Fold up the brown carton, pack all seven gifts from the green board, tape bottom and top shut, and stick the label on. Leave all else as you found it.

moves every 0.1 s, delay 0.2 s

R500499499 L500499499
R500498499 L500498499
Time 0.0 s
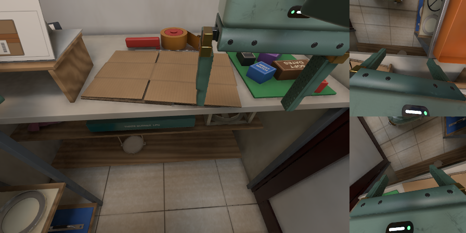C548 R519541289500600500400500509110e588499273 L406548298499600500400499509110e375488233 E505549

R500493499e500494497 L500493499e502492498
R500487498501500500500e499488495 L500487498501500500500e504484496
R500482497e499482492 L500481497e504477495
R500478497e498478490 L500478497e505473496
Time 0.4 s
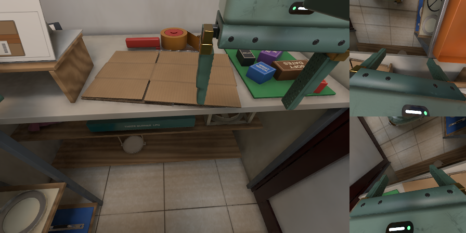C548 R519541290500600500400500509110e588499273 L406547299499600500400499509110e377487233 E505549

R500474499e497475489 L500474499e506471497
R500471499e496474488 L500472499e502476498
R500474499e497475489 L500474499e501477498
R500478499e497477491 L500478499e503476498
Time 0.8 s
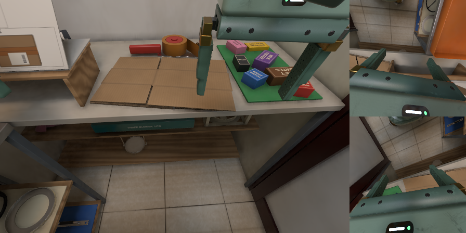C548 R519540294500600500400500509110e588500275 L407546303499600500400499509110e379487236 E505549

R500479500e497478491 L500478500e504475498
R500478500501500500500e497477491 L500477500e503475498
R500477499e497476491 L500477500e503475498
R501477499e497476491 L500477499e502477498
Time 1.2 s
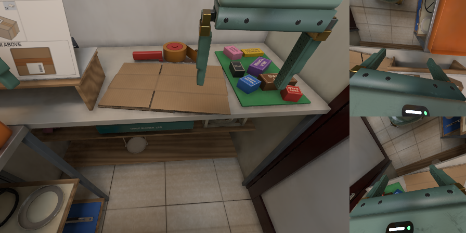C548 R520540300500600500400500509110e587499276 L407546308499600500400499509110e380486241 E505549

R501479500e497477492 L500479500e503476498
R500479500e497478492 L500479500e503476498
R500478500e496477492 L500478500e502476499
R500476499e496476492 L500476499e501478499
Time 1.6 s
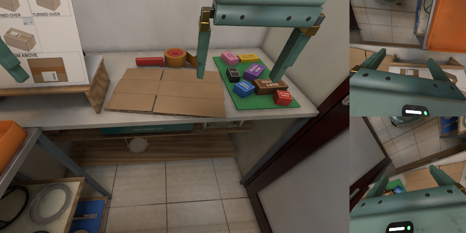C548 R520541306500600501400500509110e586498277 L408547314499600500400499509110e382484247 E505549

R500478499e496477492 L500477499e501478499
R500478500e496477493 L500478500e501478500
R501477501e496476493 L501478501e501478500
R501478500500500500500e496477493 L501478501e502478500
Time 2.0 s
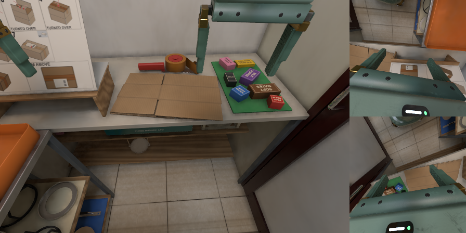C548 R521541311500600501400500509110e585498279 L408547319499600500400499509110e383485252 E505549

R500479500e496478494 L500479500e502479500
R500481501e496479495 L500481500e501480500
R500485501500500500500e497481496 L500484500e500481502
R500489500e498485497 L500489500e500485502
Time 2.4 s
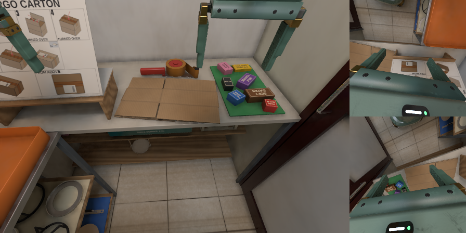C548 R521542316500600500400500509110e583498281 L409548324499600500400499509110e385485256 E505549

R500495500499500500500e499492499 L500495501499500500500e500493502
Le500499502
hold
hold
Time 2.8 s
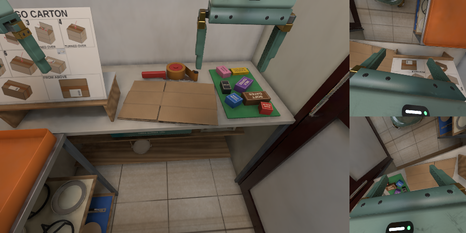C548 R521544318500600499400500509110e583499282 L409551327499600499400499509110e385486260 E505549

hold
hold
R500500500
R498501501500500502500
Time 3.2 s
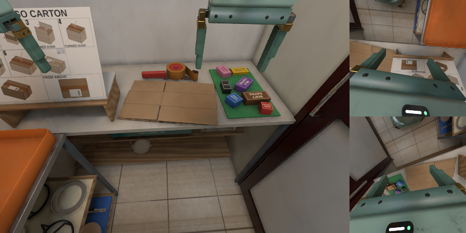C548 R521544318500600499400500509110e583499282 L409550327499600500400499509110e385486259 E505549

R495502503500500504500
R491504505500500506500e501505503
R487506507499500509500e502506503
R483508508498500511500e501510506
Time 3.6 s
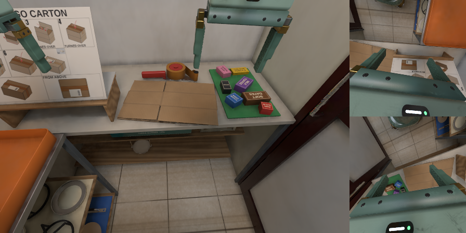C548 R520545319496600499400496509110e583500283 L409550327499600499400499509110e385486259 E505549

R480508510498501514500e502514508
R476508513498503517500e503516508
R473507516498504520500e503518509
R469507518497505523500e505522509
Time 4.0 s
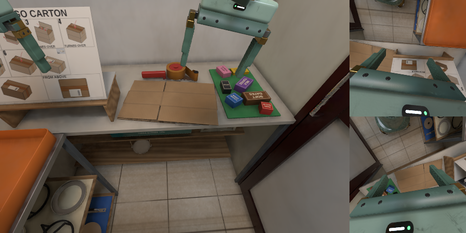C548 R511549324476597497403476511110e584506286 L409550327499600499400499509110e385486259 E505549

R467505521497508525500e504522509
R467502525496511527500e505524508
R468499530495514529500e505529509
R472497535494517531500e505532509
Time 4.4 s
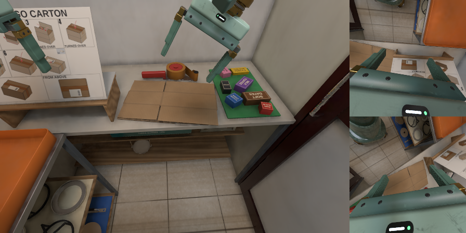C548 R498551333444583496419446522110e585515290 L409550327499600499400499509110e385486259 E505549

R477495542493521532500e506534507
R485494550492525533500e505533506
R495496557491528533500e505537505
R506502562489531532500e504537503
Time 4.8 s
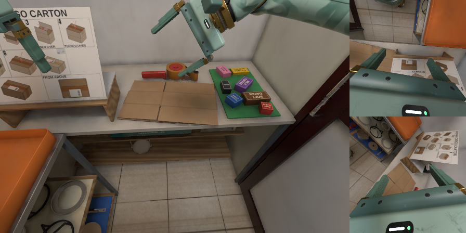C548 R488550350415551510459422547110e586528294 L409550327499600499400499509110e385486259 E505549

R517510566487534531500e502539502
R527520568485537530500e500540501
R536529565481539530500e498541500
R541530557474540534500
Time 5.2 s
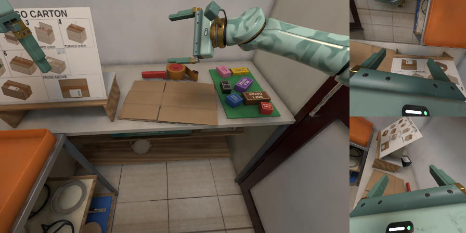C548 R494553377413517546521428567110e586544295 L409550327499600499400499509110e385486259 E505549

R539519543468537539500
R531508529464531544500e497512500
R523501519464526547500e497506501
R520505513463523546500e497504501
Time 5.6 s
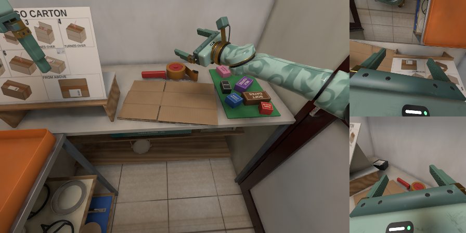C548 R509562396440506580579488560110e585553295 L409550327499600499400499509110e385486259 E505549

R523511510464524544500e498501500
R532520507465527539500
R543528504467530533500
R551535500468531527500
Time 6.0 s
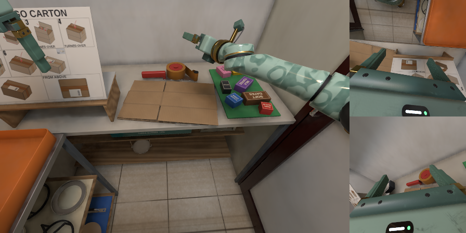C548 R517565401460517590579556525110e584554295 L409550327499600499400499509110e385486259 E505549

R552538493469530521500
R549537486471528517500
R542535480473525514500
R535531476475522512500e505505497
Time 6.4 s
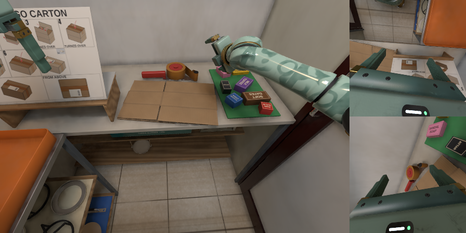C548 R540582399490553584545578457110e587556293 L409550327499600499400499509110e385486259 E505549

R528527474477519510500e504505497
R524524473479516508500e504504497
R519519474482514507500e504502497
R515515476484512506500e503502498
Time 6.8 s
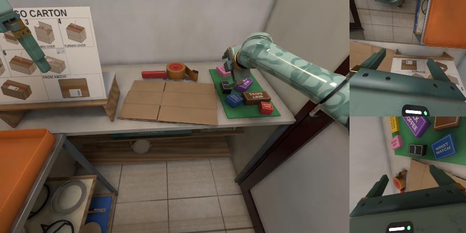C548 R552594389500577564517563424110e589558292 L409550327499600499400499509110e385486259 E505549

R511511480486509504500e502501498
R509508484489506503500e501501499
R507505487492505502500
R505503491495503502500
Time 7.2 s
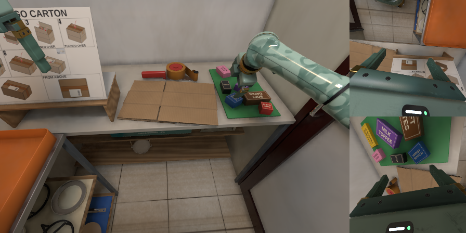C548 R557600380501588547501547412110e590559291 L409550327499600499400499509110e385486259 E505549

R502501495497502501500
hold
hold
hold
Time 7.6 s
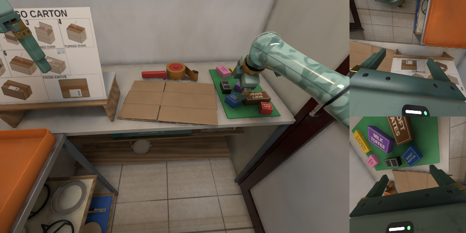C548 R558601378501591542497542409110e591559291 L409550327499600499400499509110e385486259 E505549

hold
hold
hold
R500499499
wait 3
L499500498500501500500
L494502496500503500500
L487504493500507500500
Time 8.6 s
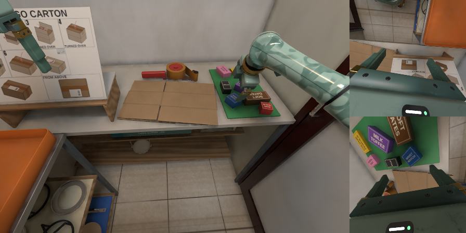C548 R558601378501591542497542409110e591559291 L409550327499600499400499509110e385486259 E505549

L479508489499512500500
L473513485498518500500e478518487
L469518481498524499500e475523484
L468524479497529499500
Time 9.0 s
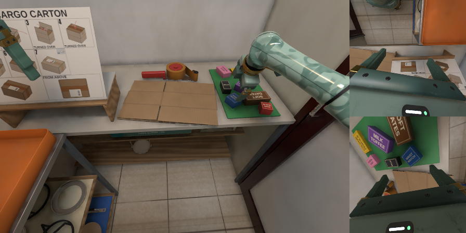C548 R558601378501591542497542409110e591559291 L401554322499600498403500526110e378492255 E505549

L470530477497534498500
L475537478497539498500e469547486
L482542480498545497500e473552489
L491546484498550497500e476560493
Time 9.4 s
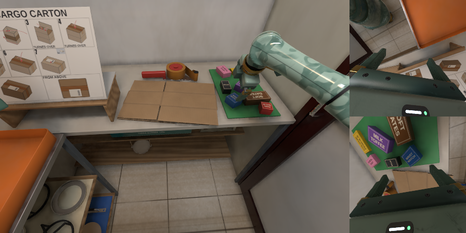C548 R558600378501591542497542409110e591559291 L389566314501600494427505568110e365508248 E505549

L501547489500554496500
L512546495502556497500
L522542502504558498500
L531537508505559499500e503568519
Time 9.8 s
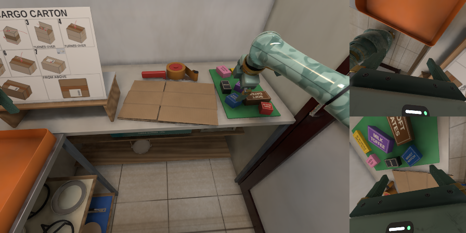C548 R558601378501591542497542409110e591559291 L388586309502600493495507600110e357533247 E505549

L538531514507559499500e510563524
L543521518510556501500e516553527
L546514519511553502500e519545528
L546506519512549503500
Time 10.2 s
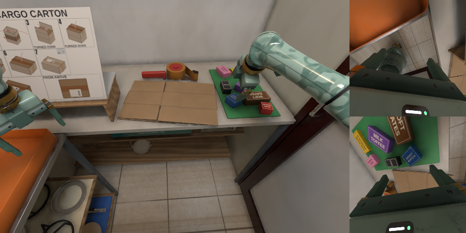C548 R558601378501591542497542409110e591559291 L403599314500600502571499570110e360559257 E505549

L544501518512543504500
L539497515512536504500
L532495512510528504500
L524495508508521503500
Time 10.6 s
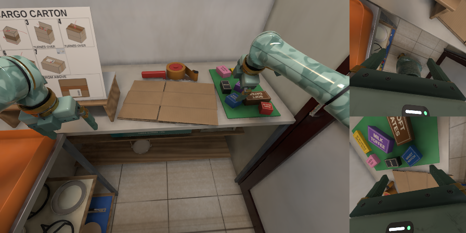C548 R558601378501591542497542409110e591559291 L420601321501599516598496518110e368571266 E505549

L516496505505513502500
L507497502502506501500
hold
hold
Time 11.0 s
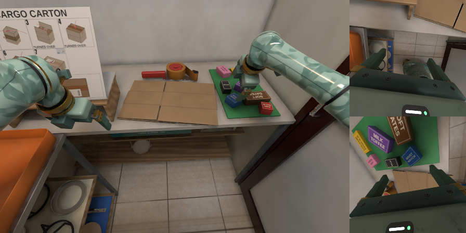C548 R558601378501591542497542409110e591559291 L429599325502597525600500490110e375577273 E505549

hold
L500500500
B501501500
B504507497
B509516491
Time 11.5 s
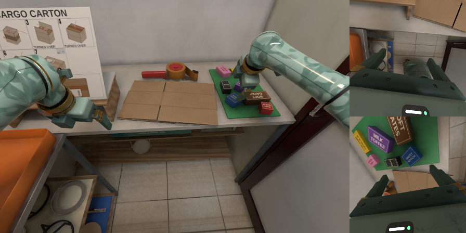C548 R558601378501591542497542409110e591559291 L429599325502597525600500490110e375577273 E505549

B514526486
B518532483
B519533483
B517529485
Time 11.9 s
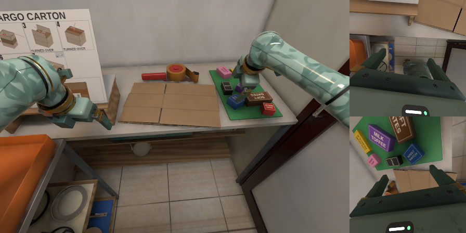C548 R558601378501591542497542409110e591559291 L429599325502597525600500491110e375577273 E505549

B512521489
L501498498501500500500 B506511494
hold
hold
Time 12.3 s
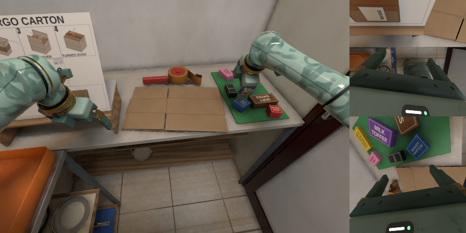C548 R558601377501591542497542409110e592559290 L429599325502597525600500490110e376577272 E505549

R501499499
hold
hold
hold
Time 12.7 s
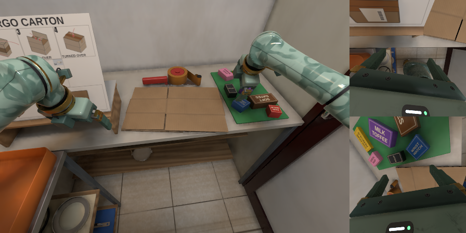C548 R558601378501591542497542409110e591559291 L429599325502597526600500491110e375577272 E505549

hold
hold
R500501500 L509483505501492503460e506483522
R500503499 L517466511502483506460e512460544
R501505500500500500495 L522461517503478509460
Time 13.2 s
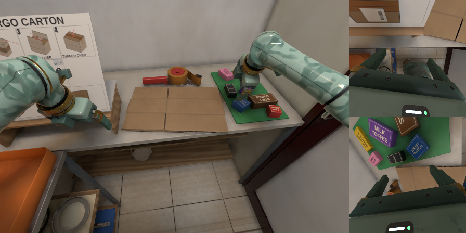C548 R558601378501591542497542409110e591559291 L429599325502597526600500492108e376575276 E505549

R501506500 L525469523504475510460
R500505500500500500496 L525483531507472510460e535446545
R500506499 L522506539510473509470e539462536
R500506499500500500497 L518525545512474509500e542483529
